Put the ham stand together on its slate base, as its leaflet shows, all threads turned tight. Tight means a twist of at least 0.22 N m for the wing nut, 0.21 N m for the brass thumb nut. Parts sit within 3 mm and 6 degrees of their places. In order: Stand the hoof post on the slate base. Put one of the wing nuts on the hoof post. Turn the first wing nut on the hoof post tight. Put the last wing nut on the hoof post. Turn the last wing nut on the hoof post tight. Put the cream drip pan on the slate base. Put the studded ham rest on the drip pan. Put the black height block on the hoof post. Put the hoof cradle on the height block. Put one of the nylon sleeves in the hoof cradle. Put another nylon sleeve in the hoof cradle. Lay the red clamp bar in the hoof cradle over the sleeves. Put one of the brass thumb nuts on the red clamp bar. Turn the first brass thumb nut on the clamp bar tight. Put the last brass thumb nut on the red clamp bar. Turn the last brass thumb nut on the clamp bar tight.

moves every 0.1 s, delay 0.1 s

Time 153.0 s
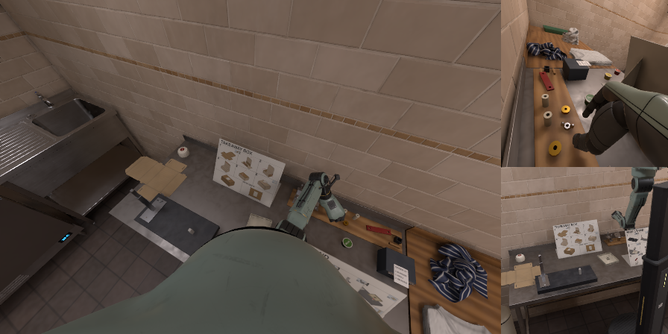C553 R615720333532594511533500406024t519526649i519586650m508553590r487548580e532652286 E506553

R504507498
hold
R499500500
hold
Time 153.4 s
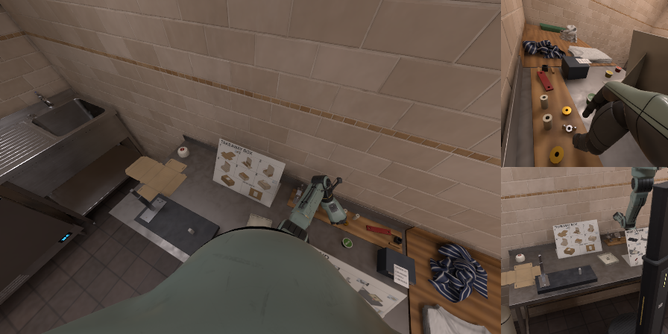C553 R617723332533594512532501405024t519526649i519586650m508553590r487548580e534651286 E506553

hold
hold
R501501500499498500500t500501500i500499500
R503503499499495501500
R503505498499493502500
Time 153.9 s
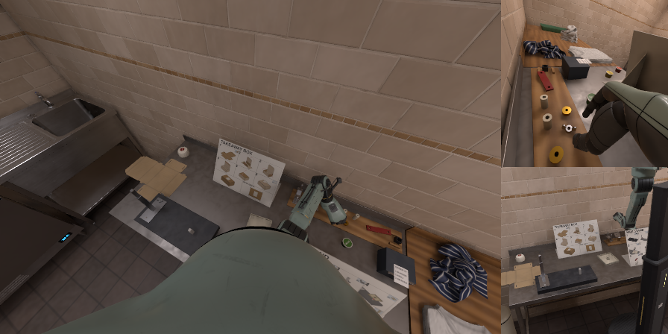C553 R617723332533594512533500406024t519526649i519586650m508553590r487548580e533651286 E506553

R503505498499492502500
R504505499498492502500
R504506499498492502500
R504509500499492502500
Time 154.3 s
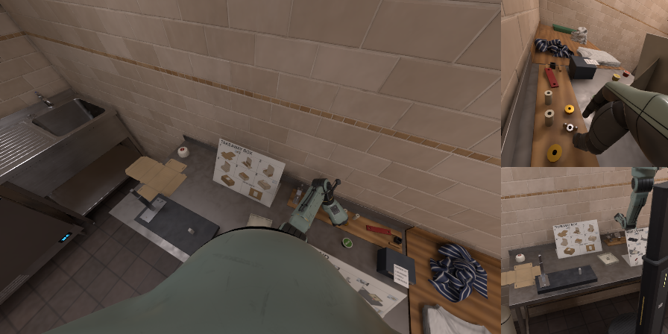C553 R618725332528595513544499410023t520527649i519586650m508553590r487548580e533652284 E506553

R504512500499493502500
R505514501499495502500
R505515502
R503510501
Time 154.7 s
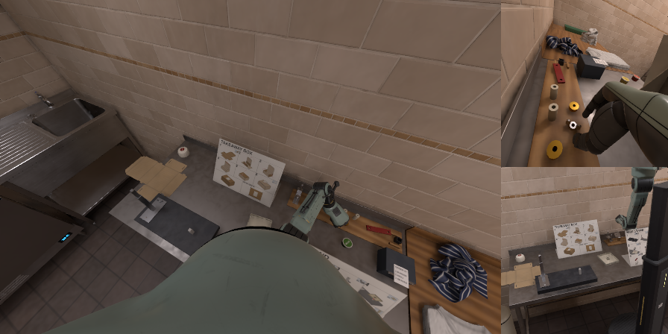C553 R620730332524596514553499415023t520527649i519586650m508553590r487548580e535652284 E506553

hold
hold
hold
hold
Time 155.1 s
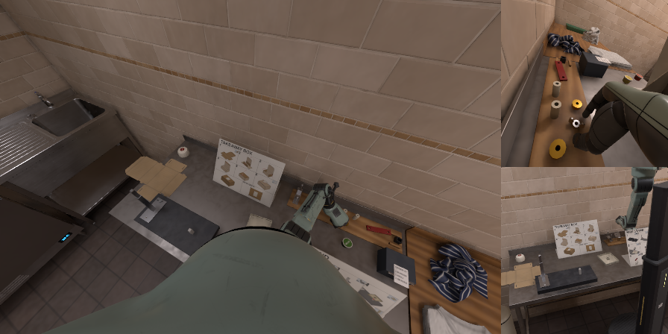C553 R621733332524596514553499415023t520527649i519586650m508553590r487548580e536651285 E506553

hold
Rt500503500i501495500
Rt500505500i501493500
Ri501493500
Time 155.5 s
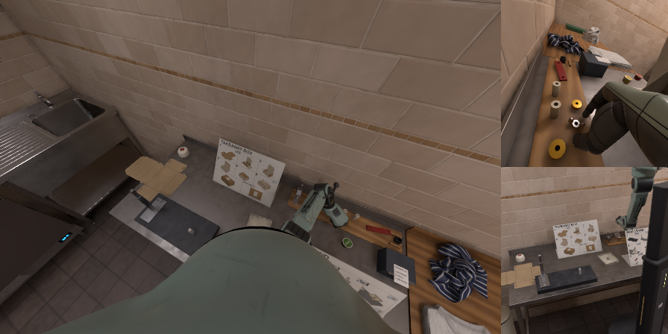C553 R621733332524596514553499415022t520528649i520585650m508553590r487548580e536651285 E506553

Rt500504500i501493500
Rt500504500i501494500
Rt500504500i501494500
Rt500504500i501494500
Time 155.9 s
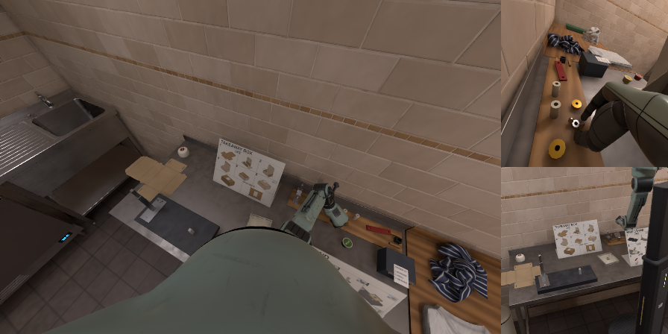C553 R621733332524596514553499415012t520533649i521576651m508553590r487548580e536651285 E506553

Rt499504500i500494500
Rt499504500i500494500
Rt500505500i500494500
Rt500505500i501494500
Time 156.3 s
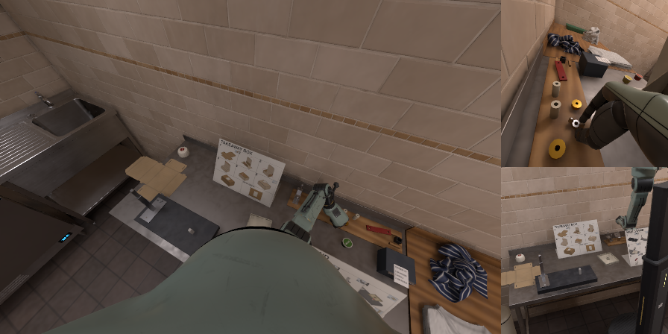C553 R621733332524596514553499415004t519538649i522569651m508553590r487548580e536651285 E506553

Rt500505500i501495499
Rt500505500
Rt500503500
Rt501504499i501495499m500500499r500500499
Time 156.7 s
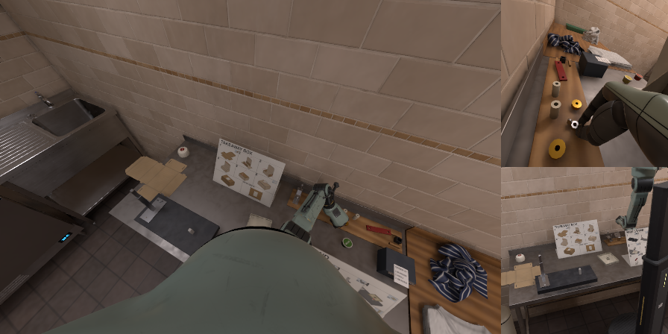C553 R621733332524596514553499415000t519543649i522563650m508553590r487548580e536651285 E506553

Rt501507497i501490497m500499496r500500496
Rt501510496i502487495
Ri502488496m500500496r500500496
Rt502512496m500500496r500500497
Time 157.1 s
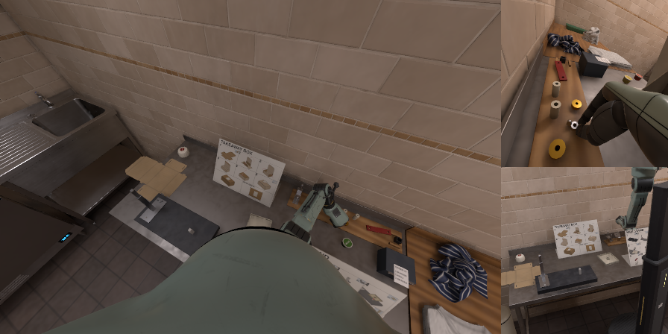C553 R621733332524596514553499415000t519543648i523561650m508552587r487549577e536651285 E506553

Rt502512497m500500496r500500497
Rm500500496r500500497
Rm500500496r500501497
hold
